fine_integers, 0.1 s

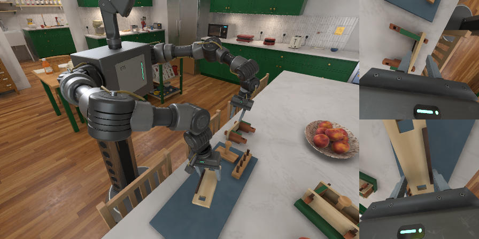R 624 -210 105, 27 11 -96, -96 0 -27, 63. L 647 214 131, -12 -13 -98, -99 10 11, 38. Base. Camera 698 -657 667, -35 75 -56, 91 42 1
62390,-21033,10459,-20441,20100,-1664,6327,64700,21354,13097,19986,-21863,280,3840,0,0,0

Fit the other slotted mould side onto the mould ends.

60449,-15566,12183,-20587,18621,-2274,5330,64189,16881,16742,20457,-19025,153,3840,-1,1,1
